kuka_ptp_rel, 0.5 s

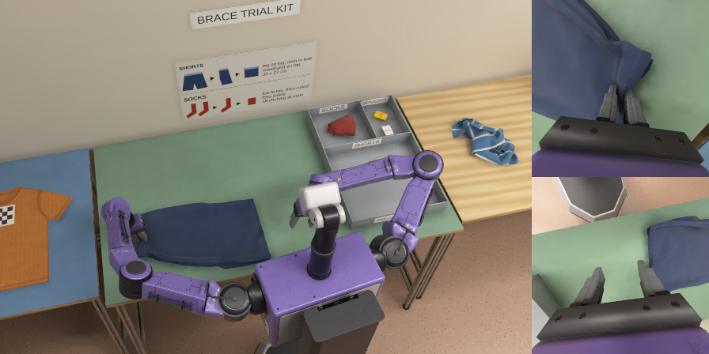R joints 126 49 65 136 89 74 -115, 340 -81 132, 3 24 -97, 11 96 24, 59. L joints 104 63 55 69 -36 -88 18, 540 459 16, -2 -24 -97, 9 97 -24, 16. Torso joints 675. Base. Camera -582 402 1770, 56 -21 -80, -34 -94 1

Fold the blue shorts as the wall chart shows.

R: PTP_REL {A1 -0.08, A2 -0.33, A3 0.08, A4 -0.21, A5 0.06, A6 -0.01, A7 0.10}
L: PTP_REL {A1 -1.46, A2 -0.78, A3 0.56, A4 -2.92, A5 4.36, A6 -1.59, A7 -2.13}
L: GRIP(6.0)
